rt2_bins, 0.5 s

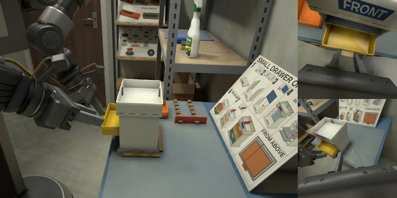R 633 -46 1064, 34 74 -59, 91 -41 0, 29. L 519 110 946, 45 22 -87, 45 -89 0, 39. Base. Camera 925 -363 1332, -39 80 -46, 89 46 4

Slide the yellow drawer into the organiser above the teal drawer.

0 128 128 128 128 128 128 187 162 144 128 128 128 128 187 128 128 128
